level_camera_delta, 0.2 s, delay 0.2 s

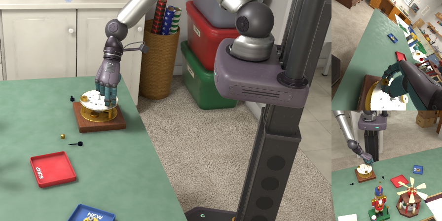R -91 879 1410, -1 100 0, -8 0 -100, 14, tips 12 32 125, 24 59 125, 6 62 126, -10 43 56, -22 42 51. Base. Camera 977, 6 54 84, 99 -11 0

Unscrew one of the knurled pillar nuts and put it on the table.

R499496500500484499486t502520493i499494498m500490496r500500500l500500500 B500500500
